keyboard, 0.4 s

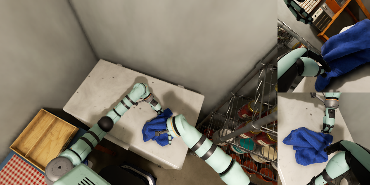R 92 753 163, -3 91 -42, 6 42 90, 81, tips 13 -10 103, 18 89 104, 3 90 105. L 55 884 323, 24 95 -20, -73 31 60, 0, tips 12 -48 101, 19 -39 101, 3 -37 101. Base. Camera 966, -7 88 48, 100 8 0

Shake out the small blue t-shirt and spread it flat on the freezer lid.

L> d7 r4 w4 i2 q5 j3 z58 thumb 0 37 2 index 2 -37 3 middle 0 -34 0
